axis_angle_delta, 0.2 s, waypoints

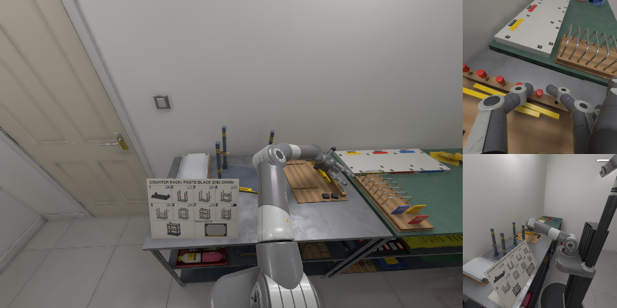R 587 -656 94, 4 -79 -61, -99 -10 7, 24, tips 0 -25 175, 30 124 157, 0 22 178, -30 122 159. Base. Camera 23 137 806, 75 -17 -64, -22 -97 0

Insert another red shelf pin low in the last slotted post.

position: 0.0 0.0 -1.4; gripper: 2.4; thumb: 0.0 -0.1 0.0; index: 0.0 0.0 0.0; middle: 0.0 0.0 0.0; ring: 0.0 0.3 -0.2
